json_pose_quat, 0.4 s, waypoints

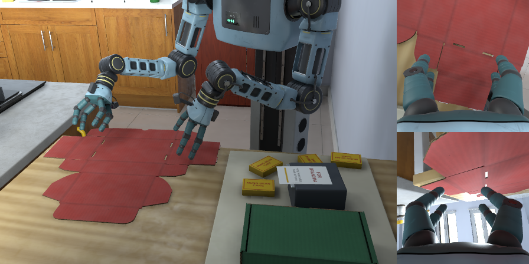R 584 -248 51, 71 30 -64, -29 95 12, 63, tips 19 -40 132, 19 40 131, -19 40 131, -19 -40 131. L 465 61 50, 33 -36 -87, -63 -77 8, 112, tips 19 66 131, 19 -66 131, -19 -66 131, -19 66 131. Base. Camera 1214 876 616, -63 -64 -44, -70 72 -3
{"right": {"position": [0.584, -0.248, 0.051], "rotation": [0.409, -0.109, 0.899, 0.115], "gripper": 0.063, "thumb": [0.019, -0.040, 0.132], "index": [0.019, 0.040, 0.131], "middle": [-0.019, 0.040, 0.131], "ring": [-0.019, -0.040, 0.131]}, "left": {"position": [0.465, 0.061, 0.050], "rotation": [0.119, 0.914, -0.316, 0.223], "gripper": 0.112, "thumb": [0.019, 0.066, 0.131], "index": [0.019, -0.066, 0.131], "middle": [-0.019, -0.066, 0.131], "ring": [-0.019, 0.066, 0.131]}, "base": [0.000, 0.000, 0.000]}

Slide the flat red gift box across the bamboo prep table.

{"right": {"position": [0.524, -0.199, 0.051], "rotation": [0.453, -0.191, 0.860, 0.137], "gripper": 0.105, "thumb": [0.019, -0.060, 0.132], "index": [0.019, 0.061, 0.131], "middle": [-0.019, 0.061, 0.131], "ring": [-0.019, -0.061, 0.131]}, "left": {"position": [0.495, 0.103, 0.053], "rotation": [0.133, 0.895, -0.332, 0.266], "gripper": 0.088, "thumb": [0.019, 0.049, 0.131], "index": [0.019, -0.051, 0.131], "middle": [-0.019, -0.051, 0.131], "ring": [-0.019, 0.051, 0.131]}}
